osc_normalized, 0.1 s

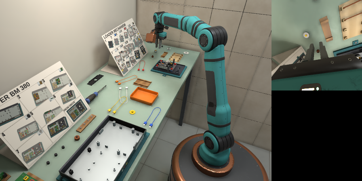R 817 -170 922, -1 0 -100, -96 -30 1, 19. Base. Camera -303 898 1613, 64 -49 -59, -60 -80 0

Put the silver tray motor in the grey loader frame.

[0.041, -0.015, -0.021, -0.001, 0.000, -0.006, 0.66, 0.000, 0.000, 0.000]
